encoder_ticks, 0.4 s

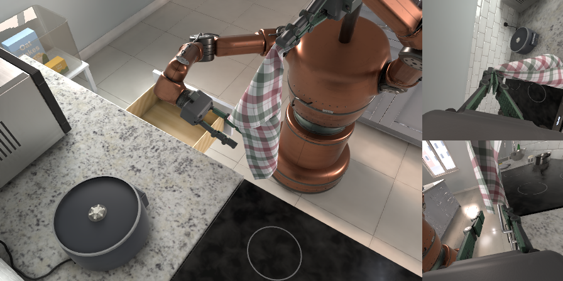R joints 103 64 -50 68 150 -76 -57, 780 -111 1019, -4 95 -31, 100 4 -1, 50. L joints 157 41 -76 56 82 -72 -49, 801 -1 1423, 91 -25 -34, -33 8 -94, 1. Torso joints 115. Camera 1342 188 1817, -50 -35 -79, -56 83 -1
3216,2780,1483,2821,3753,1181,1398,50,3837,2511,1178,2680,2978,1226,1489,1,115

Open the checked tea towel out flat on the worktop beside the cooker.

3173,2735,1548,2870,3679,1225,1445,50,3836,2511,1178,2681,2977,1226,1489,0,115
